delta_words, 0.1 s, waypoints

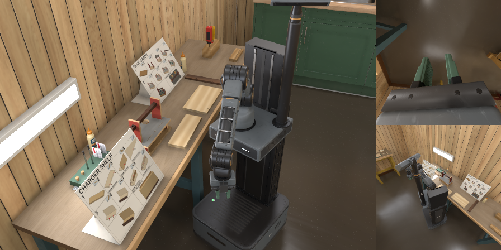R 87 1123 998, 2 100 -1, 100 -2 4, 29. Base. Camera 1305, -3 61 79, 100 5 0

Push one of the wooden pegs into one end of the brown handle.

R right 1 B530500487
